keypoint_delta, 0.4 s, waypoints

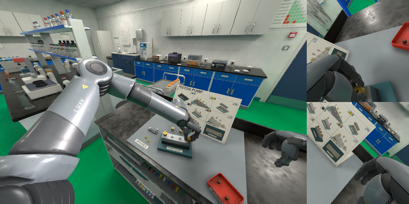R 444 359 223, 0 100 0, 40 0 92, 57, tips 17 10 124, 27 83 125, 6 84 125, -16 84 121. L 204 476 385, -9 100 -1, -99 -9 -8, 14, tips 18 -29 124, 25 -58 125, 6 -60 124, -14 -43 56. Base. Camera 584, 0 52 85, 100 0 0

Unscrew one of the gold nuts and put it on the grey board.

R501500499499500501499499501t500500500i500500500m500500500r500500500 L501497505520501483487499497t501478493i499510496m500510496r500500500 B500500500
